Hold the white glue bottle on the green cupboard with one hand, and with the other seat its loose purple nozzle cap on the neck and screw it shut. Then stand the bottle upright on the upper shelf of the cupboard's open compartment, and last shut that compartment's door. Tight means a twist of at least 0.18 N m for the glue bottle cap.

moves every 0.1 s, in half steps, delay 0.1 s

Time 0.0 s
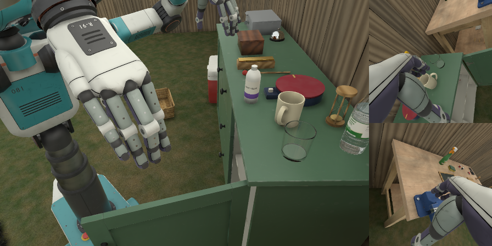C538 R479547311500600500568500427093t515490622i521603619m504605623r487605619l472601598e384524313 L516555431500600500432500573093t515510622i521397619m504395623r487394619l472398598e475563504

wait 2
Li501500500r500508502l500502501
Li502500500m501500500r500536501l501519507
Li502500500m502500500r501558485l504543503
Lr503560464l509560482
Lr504538462l509548467
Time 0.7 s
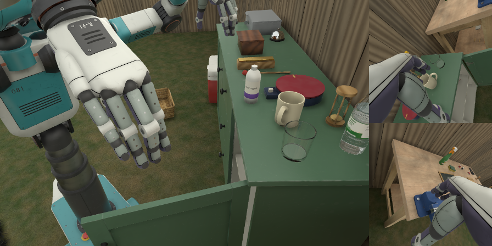C538 R479547311500600500568500427093t515490622i521603619m504605623r487605619l472601598e384524313 L516555431500600500432500573093t515510622i523397619m505395623r487430620l473419605e475563504

Lr503516473
Lr501502490l502505487
Lr500501495l502502494
R499504507503500497500t500504500i500497501m500496500r500496500l500498501 L503502503500496500500t500496500i500503501m500504500r500501497
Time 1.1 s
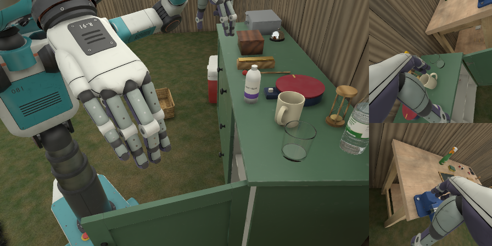C538 R479547311500600500568500427093t515490622i521603619m504605623r487605619l472601598e384524313 L516555431500600500432500573093t515510622i523397619m506395623r491468581l481467574e475563504

R500514515508498493500t500507500i500494502m500493500r500493500l500495503 L511510506500490500500t500493500i500506502m500507500r500501497
R499524524514498488500t500510500i500491503m500490500r500490500l500493504 L522518513500480500500t500490500i500509503m500510500
R499534535521496483500t500504500i500498500m500499500r500495500l500496502 L530524516500472500500t500489500i500508502m500511500
R497542542526496479500t501516501i500493502m500495501r500495500l501496502 L535528518500468500500t500489500i500509502m500511500
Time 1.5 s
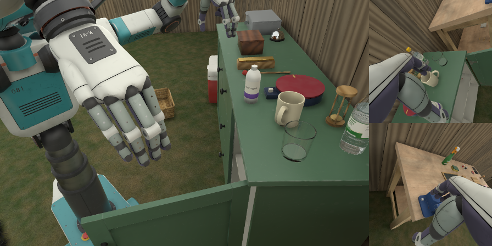C538 R479550314505600506569501427086t515497622i521598621m504598623r488598620l472597601e382527310 L519557433500600500426500567086t515503622i523402621m506402623r491469579l482468571e475564505

R498544544528496478500t500501500i500498501m500498500r500499500l500499500 L538530519500466500500t500489500i500509501m500511500
R498544544528494478500t500505500i500497501m500498500r500498500l500499501 L540530520499466498500t500490500i500510501m500511500
R499544546528494478500t500516499i500491502m500495500 L540530520499466498500t500493500i500511500m500510500
R499546546528496478500t500498499i500499500m500498499 L539530521502466499500t500494500i500505500m500505500
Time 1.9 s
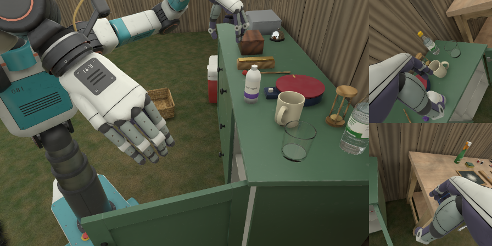C538 R480560325521594526572503430075t515504623i521593622m504595623r488594620l472594602e376537303 L527564437500600500411500546060t515490622i523414623m506416623r491468578l482468571e473565506

R499546546528496478500i500502500m500499500 L538530519502466499500t500495500i500504500m500504500
R501548545528496478500 L538530519500466500500t500502500i500501500
R501548545528496478500 L540530520500466500500t500496499i500507500m500507499r500501497l501500498
R499548546527494476500 L540530520499464498500t500502500i500501500m501500500r500500499l500499500
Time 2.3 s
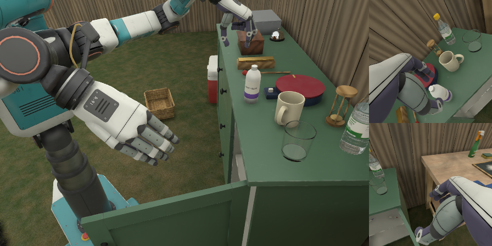C538 R480570335535582546575505434074t515504622i521592622m504593623r488594620l472594603e371550297 L536571441500600500402500522047t515484622i523421623m506423623r491468578l482468571e473566506

R499548546527494476500 L538530519499464498500t500498500i500501500
R500548548528496478500 L538530519502466499500t500495500i500503500m500501500l500500501
R501548547528496478500 L538530519502468499500t500498500i501500500m500499500
R501548547526496479500 L535526518500470500500i500499500
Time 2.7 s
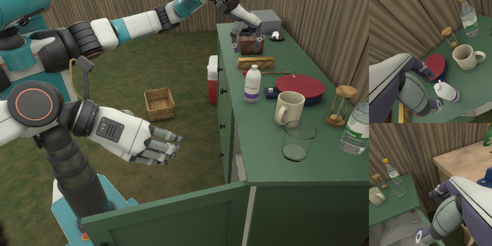C538 R481580346546564562578505438076t515502622i521593622m504593623r488594620l472594603e367566295 L545578446500600500400500495044t515482622i523424623m507424623r491468578l481468570e475565504

R499546546526496479500 L529522514500474500500i500498500
R500542543524496480500 L522516511499480498500
R500538537521496483500 L514512509499486498500
R500528528516496487500 L509506505500492500500
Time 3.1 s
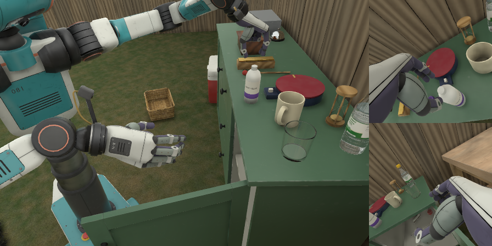C538 R481589357552542574581504441076t515502622i521593622m504593623r488594620l472594603e365585298 L552583449500600500403500475044t515482622i524423623m506423623r491468578l481468570e477564502

R501520519511498489500
R500512511506500493500
R500504504504500499500 L498498501
hold
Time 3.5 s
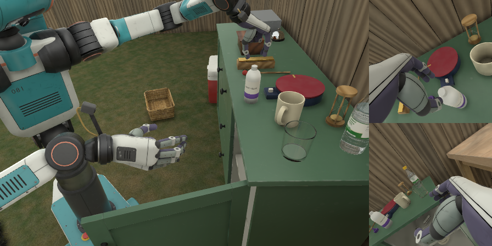C538 R482594361554531579582503443076t515502622i521593622m504593623r488594620l472594603e364596301 L553584450500600500404500472044t515482622i524423623m506423623r491468578l481468570e477563502

hold
L500502500t500499500i500501500
L500514500t500496500i500504500m500504500
L500530500t500495500i500505500m500505500
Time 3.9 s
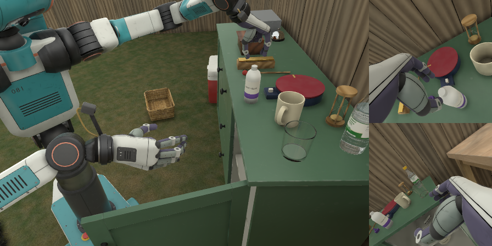C538 R482594362553531579582504443076t515502622i521593622m504593623r488594620l472594603e364596301 L553584450500600500404500472044t515482622i524423623m506423623r491468578l481468570e477564502

L501538502t500495500i500505500m500505500
Re500500500 L503540501t500498500i500502500m500501500e495516504
L501534502t500489497i500506499m500505498r500501498l501500499
L500524500t500498500i500501500m500502500r500501500l501499501
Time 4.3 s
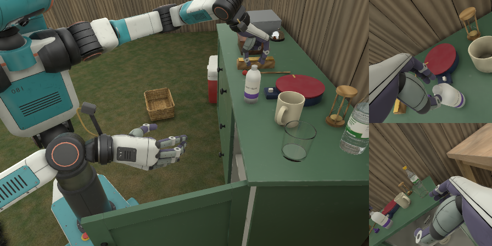C538 R482594362553531579582504443076t515502622i521593622m504593623r488594620l472594603e364596301 L553592450500600500404500472033t515477622i523429623m506428623r491468578l481468570e476566503

L500514500502500499500t500494498i500504499m500504499r500500499l501500500
Lt500504501i500498500m500499501r500500501l500500501
L500498500l500500501
Lt500502501i500498501m500500501
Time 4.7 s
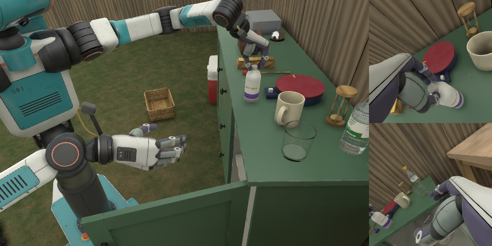C538 R482594362553531579582504443076t515502622i521593622m504593623r488594620l472594603e364596301 L554596450500600501404500472025t515471621i524432622m506431622r491469578l482468570e476567503

Lt500496500i500503500m500504500
Lt500492500i500508500m500508500
Lt500490500i500510499m500510500
Lt500499500i500501500m500500499r500500499
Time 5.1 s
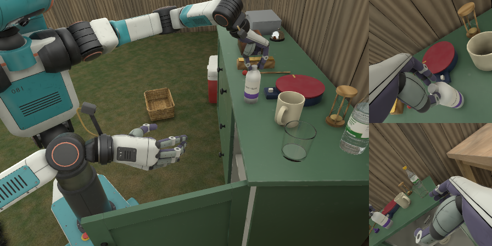C538 R482594362553531579582504443076t515502622i521593622m504593623r488594620l472594603e364596301 L554596450500600501404500472022t515471622i524434623m506434623r491469579l482468571e476567503

Lt501493497i499501499m500502498r500500497l501500498
Lt502483492i499505498m499507496r500501496l502501496
Lt502478490i499509497m499511495r500501496
Li499509497m499511495r500501496l502501496
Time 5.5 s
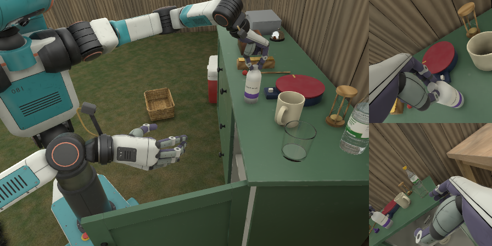C538 R482594362553531579582504443076t515502622i521593622m504593623r488594620l472594603e364596301 L554596450500600501404500472014t516466621i523437622m506436622r491469576l482468568e476567503

Lt500487495i499507498m500510496r500501496l502500496
Lt500488496i499506499m500509497r500501496l501500496
Lr500501496l501501496
Lr500501496l500501496
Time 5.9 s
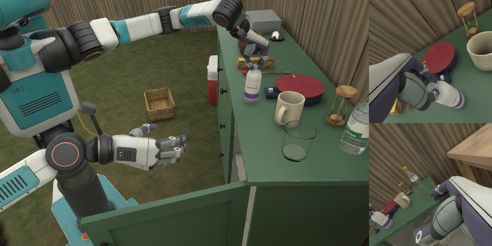C538 R482594362553531579582504443076t515502622i521593622m504593623r488594620l472594603e364596301 L554596450500600501404500472013t516465620i523438622m506436622r492470572l484469563e476567503

L498496501t500486494m500509496r500501496
L498478501t500485494i499506498m500510496r500501496
L497458497t501483494i499508498m500511496r500500496l501499498
L484444483t501480492i498510497m499513495r500500496
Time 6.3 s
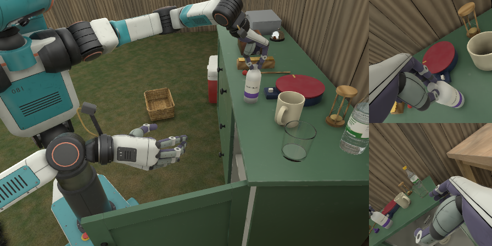C538 R482594362553531579582504443076t515502622i521593622m504593623r488594620l472594603e364596301 L553594450500600500404500472013t516466621i523439622m506437622r492472568l483470559e476567503

L466440464t501478490i498511497m499514494
L450456445t502475488i498512496m499516493r500500497l500499500
L436478431
L432488426
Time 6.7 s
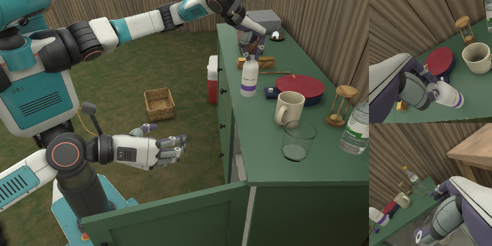C538 R482594362553531579582504443076t515502622i521593622m504593623r488594620l472594603e364596301 L547583443500600500404500472012t516465621i523439622m505437622r492472565l484469557e478563500

L432488426i498511497
L432486426498500501500
L432486426
L432488426
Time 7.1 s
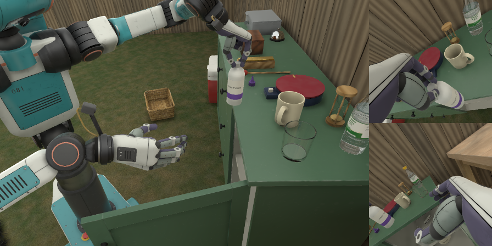C538 R482594362553531579582504443076t515502622i521593622m504593623r488594620l472594603e364596301 L532581426501600500404501472011t516465621i523440622m505437622r492472565l483469557e483557495

R499500503 L432488426e527460448
R504508509505498496500 L432488426e524450441
R512516519511498489500 L434488425t501476489i498512496e519436439
R518526529519498484500 L434486425e512426433
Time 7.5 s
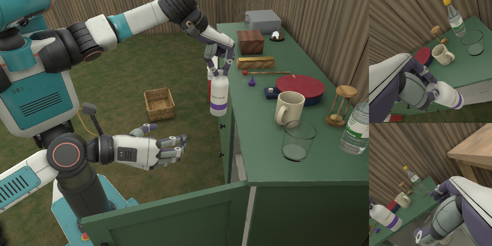C538 R482595362553529580582504444076t515502622i521593622m504593623r488594620l472594603e365597302 L517579409500600500404500472011t516465621i523440622m505437623r492472565l483469557e488547484

R523536540524496480500 L435488429e501416433
R527536545522496480500e514594572 L443488439e491416439
R529530551519496484500e520588582 L452488450e485426446
R532520554514498488500e527572579 L464492465e484442459
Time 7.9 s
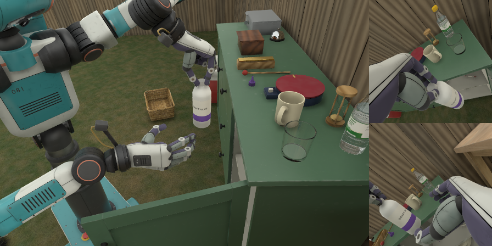C538 R487601371553509584584501446076t515502622i521593622m504593623r488594620l472594603e367614313 L503577394501600500404501472011t516465621i523440622m505437622r492472565l483469557e489529469

R534510553e533550571 L478494477e485458474
R532502554e537532561 L489494489e490476487
R530498553502500499500e536520552 L497496497
R525500542e529514540
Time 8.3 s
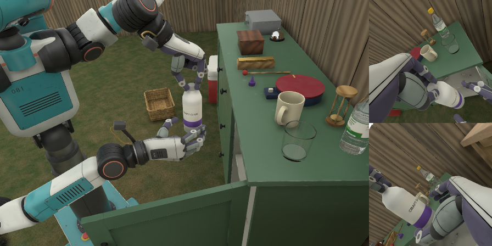C538 R495603382553500585585500447076t515502622i521593622m504593623r488594620l472594603e374625329 L497576388500600500404500472011t516465621i523440622m505437623r492472564l483469557e486520462

R518500529
R508500514 Lt500476489m501516492
hold
R498498501
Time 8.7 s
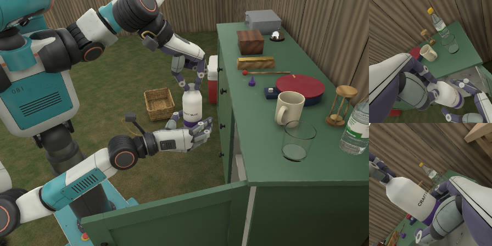C538 R499603389553500585585500447076t515502622i521593622m504593623r488594620l472594603e379627335 L498576388500600500404500472011t516465621i523440622m505437623r492472565l483469557e486520462

Rt500501500i500498500m500499499r500499500l500499501
Rt500504501i500495501m500496500r500496500l500496502
Rt500508500i500492501m500492500r500492500l501493503
Rt500510500i500490501m500490500r500490500l501491503
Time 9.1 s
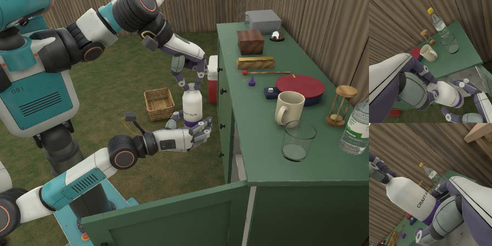C538 R499603389553500585585500447073t515503622i521591622m504592623r488592620l472592603e379628335 L498576388500600500404500472012t514466621i523441622m508437623r492472564l483469557e486520462

Rt500509500i500489500m500489500r500489500l501490503
Rt500507500i500490500m500489500r500489500l500490502
Rt500506500i500492500m500489500r500489500l500490502 Lt503475489i498510497
Rt500505500i500491500m500489500r500489500l500490501
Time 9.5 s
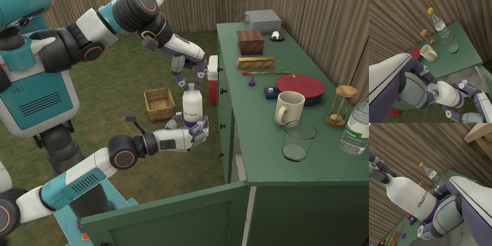C538 R499603389553500585585500447049t515514622i521578623m504579623r488579620l473580607e379628335 L498576388500600500404500472012t514466621i523441622m508437623r492472565l483469557e486520462

Rt500494500i500499500m500489500r500489500l500490501
Rt500503499i500495499m500500499r500498499l500495500
Rt500519496i500490498m500500498r500497499
Rt501532492i499484497m500499498r500497499
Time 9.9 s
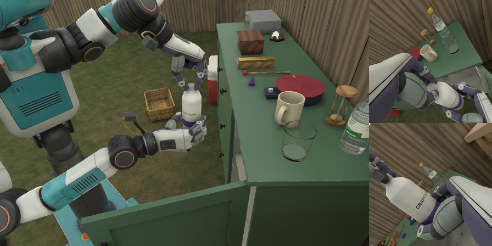C538 R499603389553500585585500447045t516511622i521573623m504569623r487569620l472568608e379628335 L498576388500600500404500472012t514466621i524441622m508437623r492472564l483469557e486520462

Rt502531492i499484497m500495499r500497499l500501500
Rt502531491i499481496m500492498l500499500 Lt504475489
Rr501496499l501497500
hold
Rr501497499
hold
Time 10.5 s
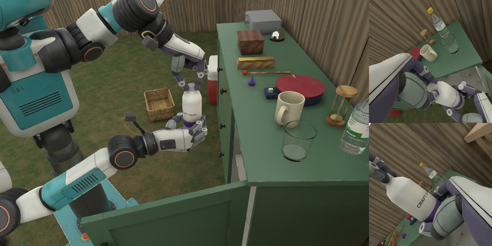C538 R499603389553500585585500447040t515516622i521571623m504570622r488572619l472567608e379628335 L498576388500600500404500472012t515466621i524441622m508437623r492472564l483469557e486520462

hold
L498496501
hold
Lt505475489m498517492
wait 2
Rt503534489i499479495m501492498 Lt502487495i499505498m499509496
Lt499500500i500501500m501500500r500500501l501500500
Lt500501500i500499500m500499500r500500501l501500500
Rm500492498r500497500 Lt500501500r500500499l499500500
Li500499500m500500499r500500499l499500500
Lt500501500i500499500m500499500
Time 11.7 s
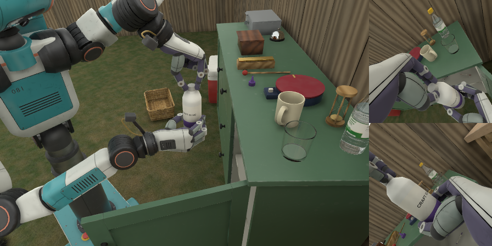C538 R499604389553500585585500447039t515517622i521571623m504570623r488572619l472567608e379628335 L498576388500600500404500472016t515468622i524439622m508435623r492472565l483469556e486520462

Lt500505500i500495500m500496500r500500501l501500501
Rr500496499 Lt500507500i500492500m499495500r499499505l500500506
Lt500505500m499497500r499499506l500500509
Lm499500500l500499510
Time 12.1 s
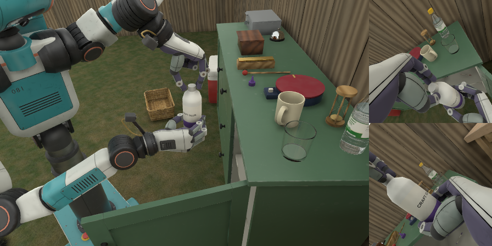C538 R499604389553500585585500447039t515517622i520571623m504570623r487571619l472567608e379628335 L497576388500600500404500472027t515473622i524433622m507430623r492471568l483469560e486520462

L498488501t500503500i500496500m499498500r500499503l500499505
L498468501t500506500i500494501m500495500r500499503l500498504e483474505
L509456516500498500500t500507501i500494501m500494500r500499503l500499502e471464520
L525456542t500505500r500499503l500499502e474482547
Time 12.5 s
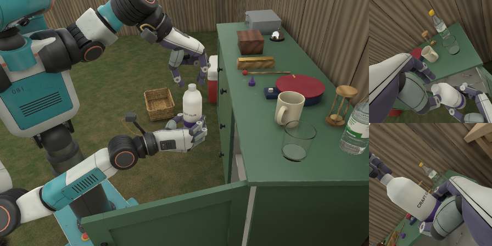C538 R499604389553500585585500447039t515517622i520571623m504570623r487571619l472567608e379628335 L498572388500600500404500472036t515478622i524426623m507427623r492470574l482468566e484517463

L543472565500496500500r500499503l500500502e485512566
L553492580500494500500e487530576
L555510584500494500500l500500503e493548578
L555524584501494497500e495558573
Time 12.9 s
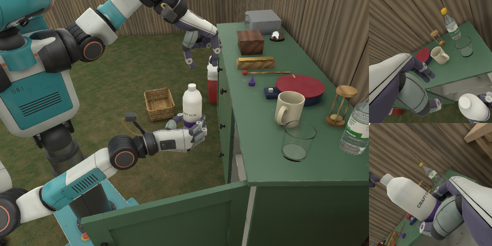C538 R499604389553500585585500447039t515517622i520571623m504570623r487571619l472567608e379628335 L508567403500600499405499468042t514481622i524424623m507424623r492469577l482468569e480518476

L554536582501494497500e496566566
L551544579e497578562
L545542568502496499500e493566552
L536536557502496499500e491554538
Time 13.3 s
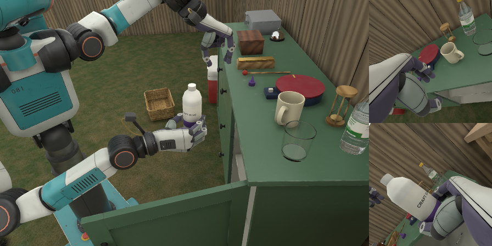C538 R499603389553500585585500447039t515517622i520571623m504570623r487571619l472567608e379627335 L519576421500600499406500465042t514481622i524424623m507424623r492468578l482468570e479534492

L530530548502496499500e496562532
L529530545502496499500e495556526
L530530542e484516524
L528526543501496497500e469472525
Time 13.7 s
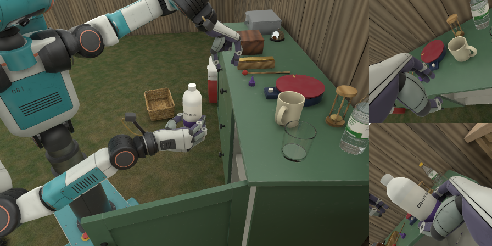C538 R499604389553500585585500447039t515517622i520571623m504570623r487571619l472567608e379628335 L527583431500600500407500463042t514481622i524424623m507424623r492468578l482468570e478547499

L527526547
L536536557500496500500
L545544568500496500500
L547548576500494500500
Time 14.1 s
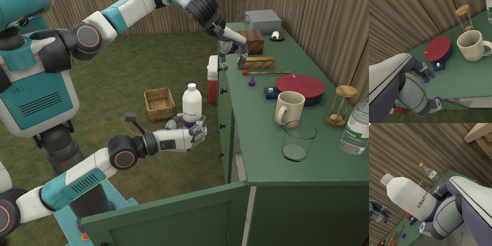C538 R499603389553500585585500447039t515517622i520571623m504570623r487571619l472567608e379628335 L534590442500600500408500460042t515481622i524424623m507424623r492468578l482468570e470540504

L550548577500494500500
L551548574500496500500
L549548575501496497500
L547548576501494497500
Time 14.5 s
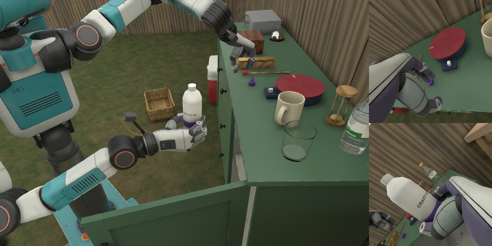C538 R499603389553500585585500447039t515517622i520571623m504570623r487571619l472567608e379628335 L546601459500600500410500457042t515481622i524424623m507424623r492468578l482468570e466537507

L549546573500494500500
L544542567500496500500
L537538556502496499500
L528528543
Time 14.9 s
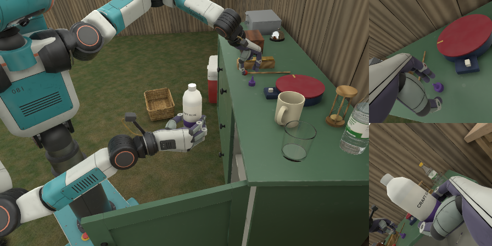C538 R499603389553500585585500447039t515517622i520571623m504570623r487571619l472567608e379628335 L556612475500600500411500454042t515481622i524424623m507424623r492468578l482468570e467539507

L518518529
L509508516
L502502506
hold
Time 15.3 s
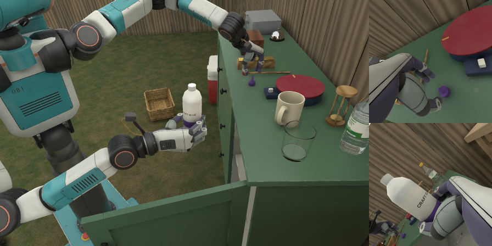C538 R499603389553500585585500447039t515517622i520571623m504570623r487571619l472567608e379628335 L560615480500600500412500453042t515481622i524424623m507424623r492468578l482468570e468541507

Rt504534489i500479495r500497500l502499500
hold
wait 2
R498496501r500495499
hold
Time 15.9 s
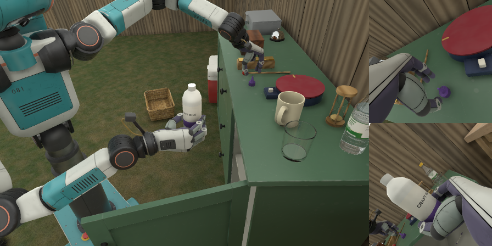C538 R499603389553500585585500447039t515517622i521571623m504570623r487571620l472567608e379628335 L560615480500600500412500453042t515481622i524424623m507424623r492468578l482468570e468541507

hold
L502516499i500503500m500501500
L506534500498498501500
L506544500t501494499i499506499m500504499r500501499l501500500
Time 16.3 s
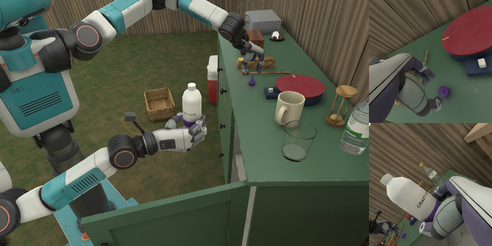C538 R499603389553500585585500447039t515517622i521571623m504570623r487571620l472567608e379628335 L560617480500600500412500453042t515481622i524424623m507424623r492468578l482468570e469542507

L504544499t500499501i500501500m500502500r499500500
L500536500t500499500i500501500
L500528500t501494499i500503499m500503499r500500498l501500499
L499514498t500499500i500499500m499500500r500500499l500500501
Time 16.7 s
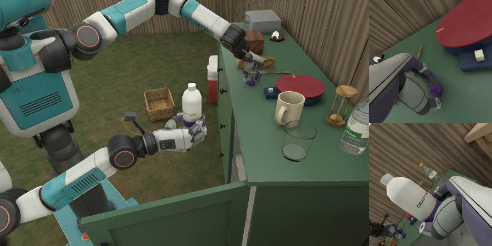C538 R499603389553500585585500447039t515517622i521571623m504570623r487571620l472567608e379628335 L561626480499600500412499452037t515479622i524428623m507427623r491469578l482468570e472546505

Lm500499500
L498498501
Lt500499500i500502500m500501500
Lt500495500i500506500m500505500
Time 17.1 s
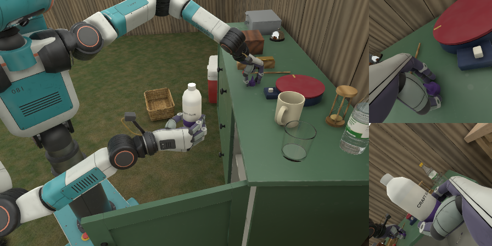C538 R499603389553500585585500447039t515517622i521571623m504570623r487571620l472567608e379628335 L561628480500600500412500452036t515478622i524427623m506427623r491468578l481468570e472547505

Lt500492500i500509500m500508500
Lt500490500i500510499m500510500
Lt500489500m500511500
Lt500497499i499503500m500501500
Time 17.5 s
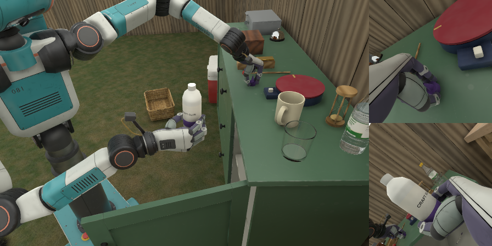C538 R499603389553500585585500447039t515517622i521571623m504570623r487571620l472567608e379628335 L561628480500600500412500452021t515472623i524436623m506434623r491468578l481468570e472547505

Lt501486494i498506499m500505497r500501497l501500498
Lt503476489i498512497m499510494r500501496l502501496
Lt503474488i498514496m499513494r500501496
Lt503474489i498516496m499514494r500501496l502500496
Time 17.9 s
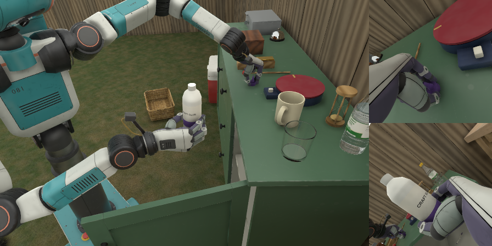C538 R499603389553500585585500447039t515517622i521571623m504570623r487571620l472567608e379628335 L561628480500600500412500452019t515470621i524436623m506435623r491469575l482469567e472547505

Lr500501496l502500496
Lr500501496l501500496
Li497514496r500501496l501501496
Lr500501496l501500496
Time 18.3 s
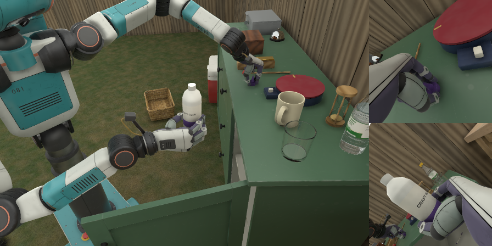C538 R499603389553500585585500447039t515517622i521571623m504570623r487571620l472567608e379628335 L561628480500600500412500452018t515470622i525438623m505435622r491470571l483469562e472547505

Lr500501496
Lr500501496l500500498e502488495
Lr500500496l500500498e504480490
L498494501
